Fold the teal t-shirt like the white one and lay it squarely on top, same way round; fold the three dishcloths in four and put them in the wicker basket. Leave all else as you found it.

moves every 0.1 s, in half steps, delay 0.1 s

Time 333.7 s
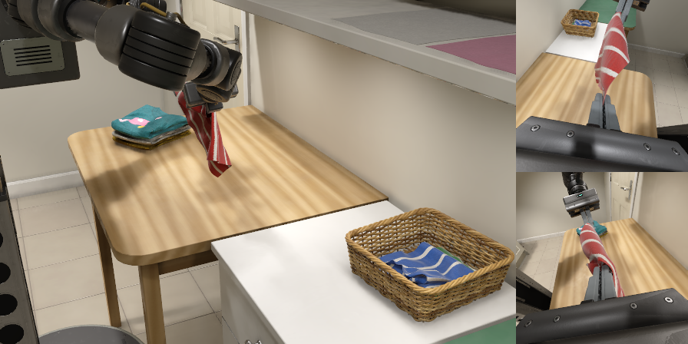C524 R465600585476546586594489532002e462546468 L446608626541564435412511454002e396561730

hold
hold
hold
L497500506
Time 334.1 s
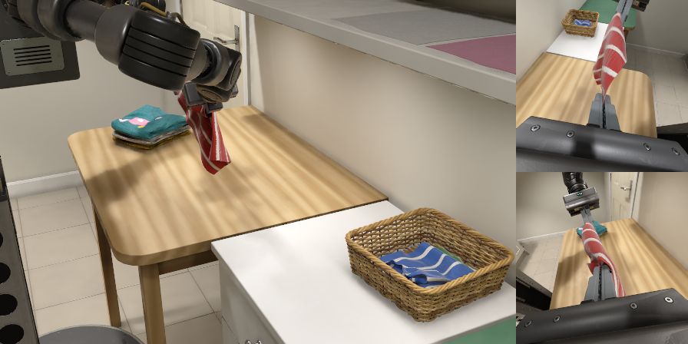C524 R465600585476546586594489532002e462546468 L446607627541564435412511454002e395560731

L495498512
hold
L496498504
hold
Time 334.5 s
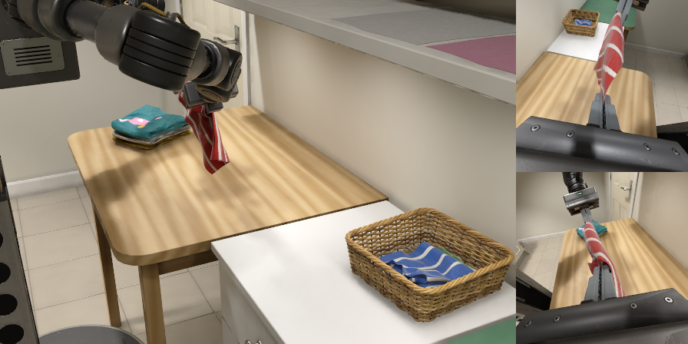C524 R465600585476546586594489532002e462546468 L445607628541564435412511454002e393560732

L500500500
hold
hold
hold
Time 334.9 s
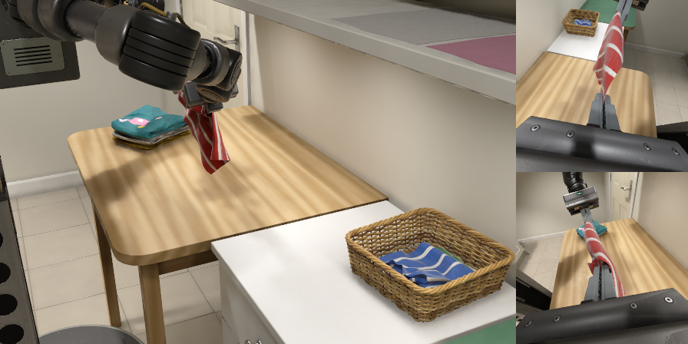C524 R465600585476546586594489532002e462546468 L445607628541564435412511454002e393560732

hold
hold
hold
hold
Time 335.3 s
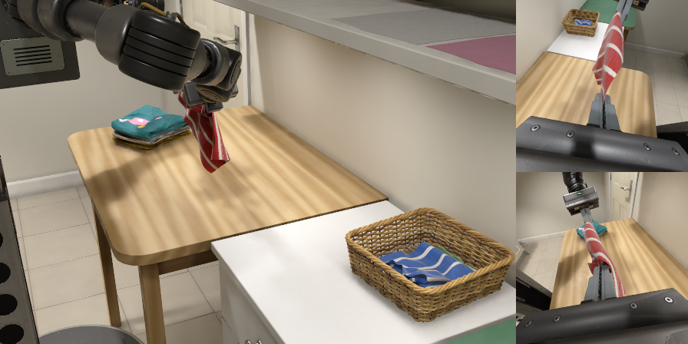C524 R465600585476546586594489532002e462546468 L445607629541564435412511454002e393560732

hold
hold
hold
hold
hold
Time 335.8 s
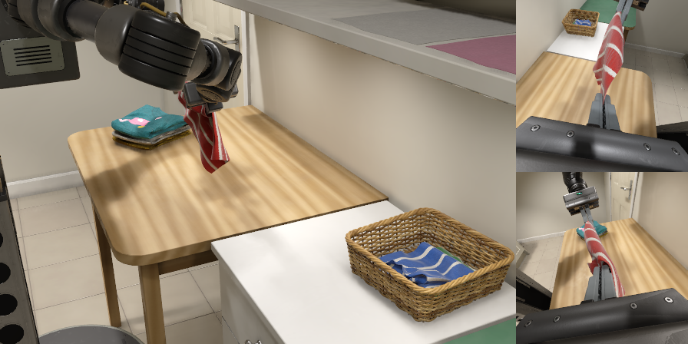C524 R465600585476546586594489532002e462546468 L445607628541564435412511454002e393560732

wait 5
L496498507
L493496513
L495496512
hold
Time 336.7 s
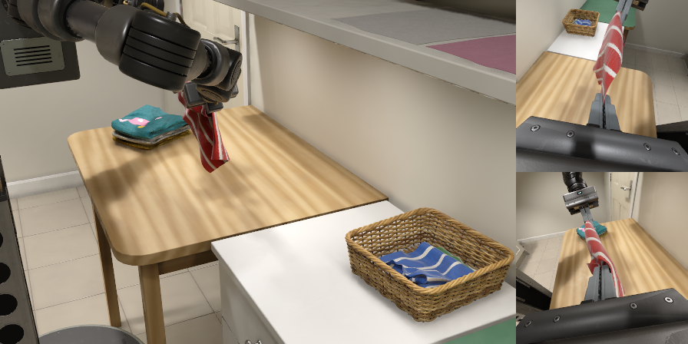C524 R465600585476546586594489532002e462546468 L445607630541564435412511454002e392560733

hold
hold
L496500507
L493498513
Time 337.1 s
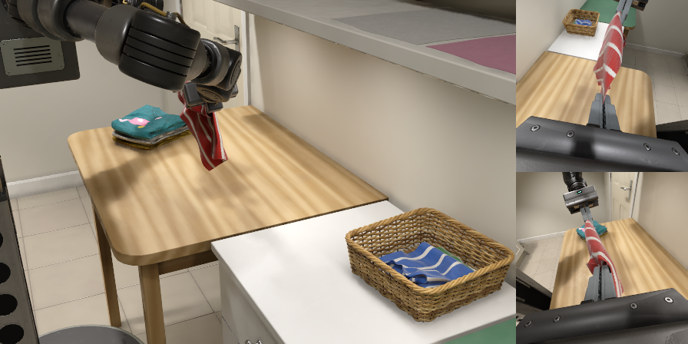C524 R465600585476546586594489532002e462546468 L445607630541564435412511454002e391559733

L493498513
hold
hold
hold
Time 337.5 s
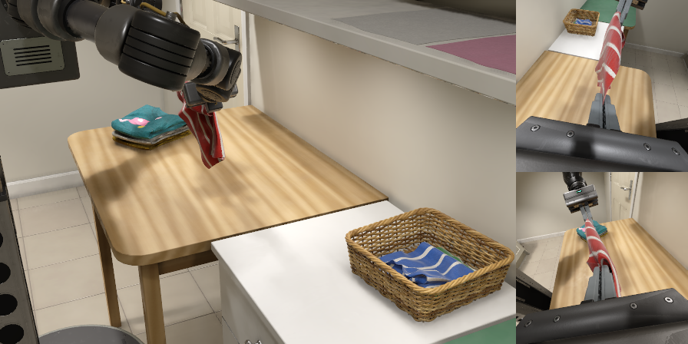C524 R465600585476546586594489532002e462546468 L443606632541564435412511454002e389559734

L499498507
L493496513
L493496513
hold
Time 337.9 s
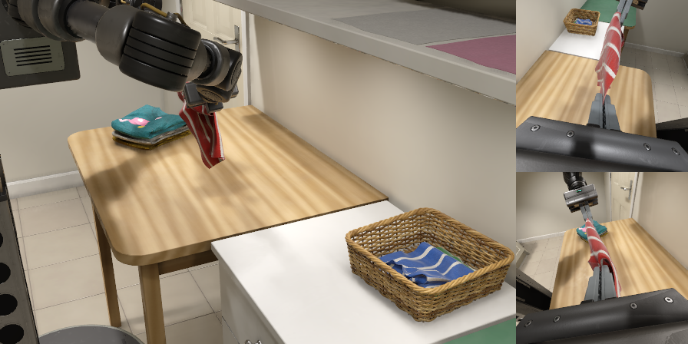C524 R465600585476546586594489532002e462546468 L443606633541564435412511454002e388559735

hold
hold
L499500501
L495498509
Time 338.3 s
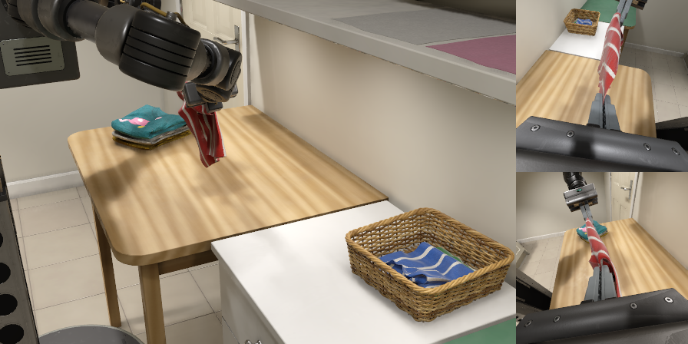C524 R465600585476546586594489532002e462546468 L443606634541564435412511454002e387558736

L492496514
hold
hold
L499500501
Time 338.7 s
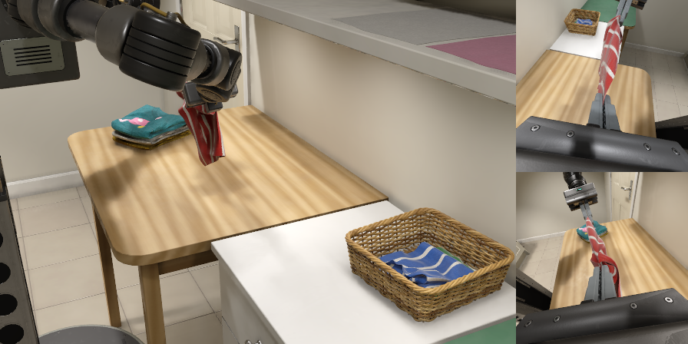C524 R465600585476546586594489532002e462546468 L442605635542564435412511454002e386558737

L499500501
hold
L497500506
L495498512
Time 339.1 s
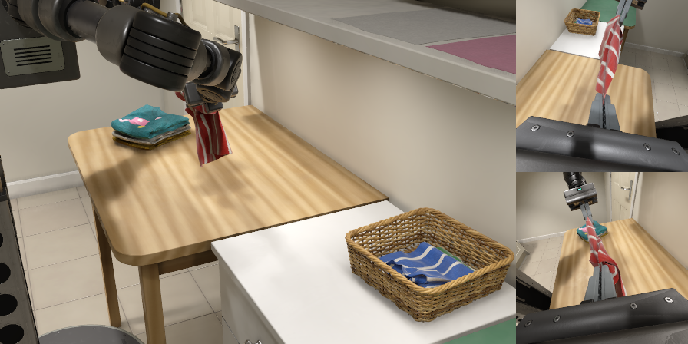C524 R465600585476545586594489532002e462546468 L442605635541564435412511454002e386558737

L492498514
L493498513
L496500507
hold
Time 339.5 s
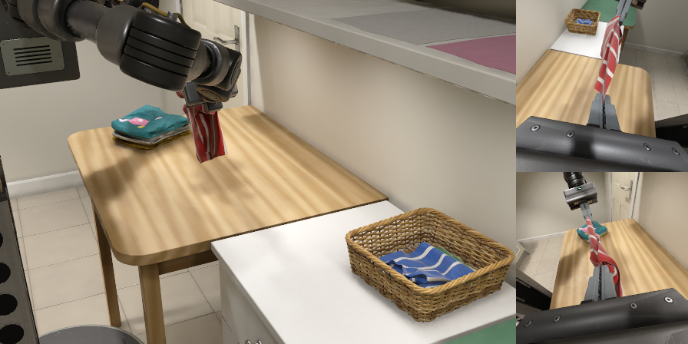C524 R465600585476545586594489532002e463546468 L441605637542563435412511454002e384558738

hold
hold
hold
hold
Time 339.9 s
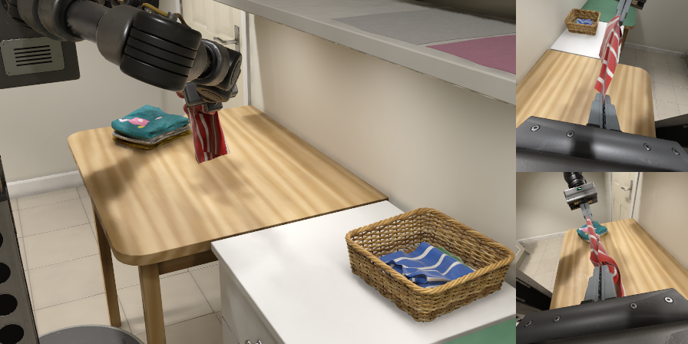C524 R465600585476545586594489532002e463546468 L441605637542563435412511454002e384558738

hold
hold
hold
hold
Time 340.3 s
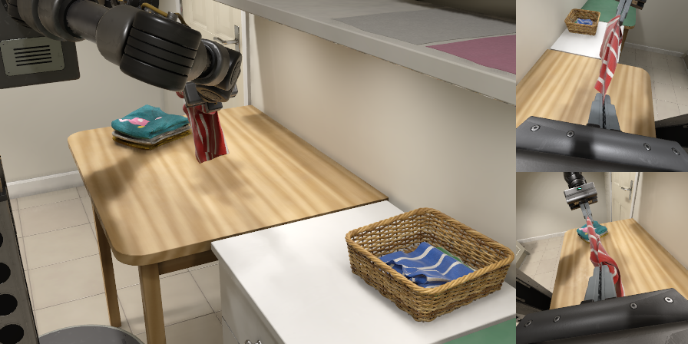C524 R465600585476545586594489532002e463546468 L441605637542563435412511454002e384558738

hold
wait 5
R503500494499502499509
hold
R503500494500500500500
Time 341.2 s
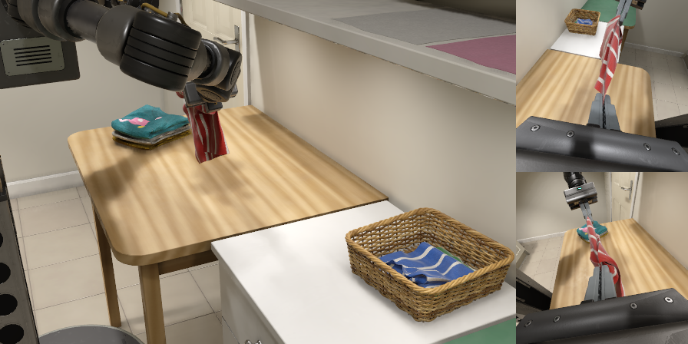C524 R465600585476546586594489532002e463546468 L441605637542563435412511454002e384558738

hold
hold
hold
hold
